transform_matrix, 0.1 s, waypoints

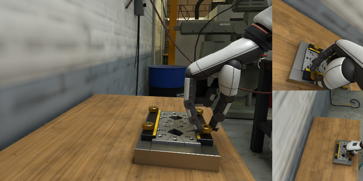R 438 151 77, 2 -1 -100, 96 -27 3, 0, tips 8 52 177, 37 81 178, 10 63 98, -14 59 89, -30 58 80. Base. Camera 520 618 243, 16 -97 -20, -99 -16 1
matrix: 0.267 0.963 0.025 0.438 0.964 -0.267 -0.006 0.151 0.001 0.026 -1.000 0.077; gripper: 0.000; thumb: 0.008 0.052 0.177; index: 0.037 0.081 0.178; middle: 0.010 0.063 0.098; ring: -0.014 0.059 0.089; little: -0.030 0.058 0.080
base: 0.000 0.000 0.000

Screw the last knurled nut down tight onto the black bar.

matrix: 0.268 0.963 0.025 0.438 0.963 -0.268 -0.006 0.151 0.001 0.026 -1.000 0.076; thumb: 0.022 0.060 0.174; index: 0.028 0.074 0.174; ring: -0.014 0.059 0.088
base: 0.001 0.000 0.000
